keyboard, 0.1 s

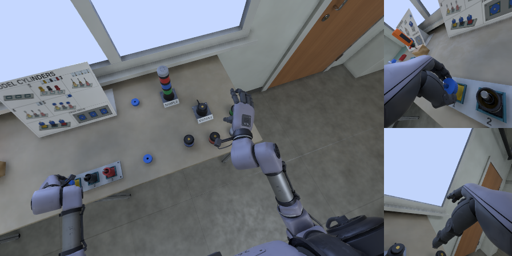R 150 561 313, -13 68 72, 24 -68 69, 96, tips 15 -12 123, 26 105 124, 5 106 125, -16 106 122, -40 102 103. L -558 773 32, 0 100 -1, 89 0 -45, 37, tips 15 -21 124, 23 -72 125, 5 -73 125, -11 -40 61, -27 -38 55. Base. Camera 1685, 0 93 36, 100 0 0

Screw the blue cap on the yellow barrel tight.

L> r1 e11 x15
